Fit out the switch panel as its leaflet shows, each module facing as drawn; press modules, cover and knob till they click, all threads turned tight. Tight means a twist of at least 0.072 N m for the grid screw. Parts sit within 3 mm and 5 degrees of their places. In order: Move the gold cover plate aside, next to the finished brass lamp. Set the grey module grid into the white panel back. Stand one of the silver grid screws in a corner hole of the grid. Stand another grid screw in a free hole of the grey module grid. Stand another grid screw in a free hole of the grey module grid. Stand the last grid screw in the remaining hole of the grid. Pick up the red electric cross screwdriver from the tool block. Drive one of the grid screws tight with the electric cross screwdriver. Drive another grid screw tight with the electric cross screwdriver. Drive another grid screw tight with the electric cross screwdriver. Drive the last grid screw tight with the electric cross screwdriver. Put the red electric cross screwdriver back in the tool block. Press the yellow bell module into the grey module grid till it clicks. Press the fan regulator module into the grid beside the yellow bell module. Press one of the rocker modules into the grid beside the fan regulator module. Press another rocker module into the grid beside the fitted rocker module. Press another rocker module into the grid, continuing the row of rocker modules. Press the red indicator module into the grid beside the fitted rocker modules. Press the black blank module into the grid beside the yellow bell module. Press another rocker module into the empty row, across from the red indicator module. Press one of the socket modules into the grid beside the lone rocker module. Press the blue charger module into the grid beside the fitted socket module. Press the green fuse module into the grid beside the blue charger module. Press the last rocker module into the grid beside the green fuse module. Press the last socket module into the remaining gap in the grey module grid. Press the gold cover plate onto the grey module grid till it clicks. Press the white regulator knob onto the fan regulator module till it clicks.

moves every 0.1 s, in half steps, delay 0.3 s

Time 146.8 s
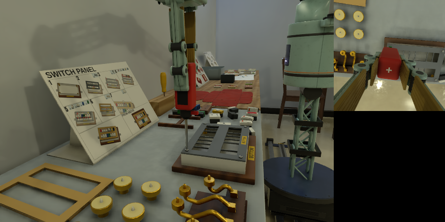C515 R511518380501600499542500591041e590398461

R500510500
hold
hold
hold
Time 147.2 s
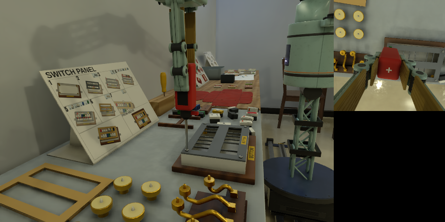C515 R511518380501600499542500591041e590398461

hold
hold
hold
hold
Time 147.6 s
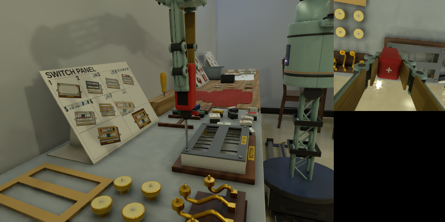C515 R511518380501600499541500591041e590399461

R501508502
hold
hold
R500510500
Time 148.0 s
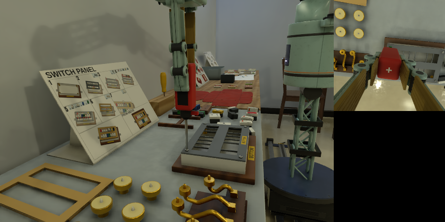C515 R511518380501600499540500592041e590399461

hold
hold
R500500500
R500486504
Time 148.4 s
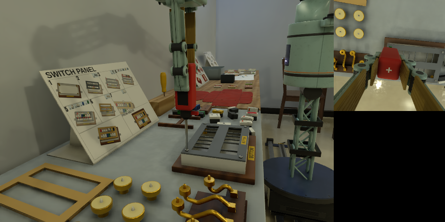C515 R512518380501600499541500591041e590398461

R497460518
R494434541
R485420581
R482438611
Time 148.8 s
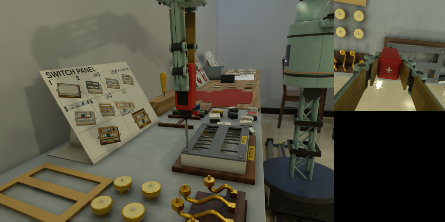C515 R512518381501600499541501591041e590397461

R476486625
R477492634
R479488633
R478492632
